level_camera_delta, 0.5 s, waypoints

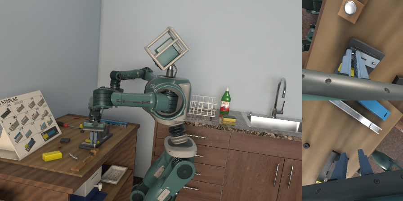R -221 395 1746, 0 100 0, 85 0 53, 25. L -275 530 1386, 0 100 0, -100 0 -3, 7. Base. Camera 577, 2 19 98, 100 -9 0

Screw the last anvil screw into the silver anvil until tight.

R500499500 L501500501501633499493 B500500500
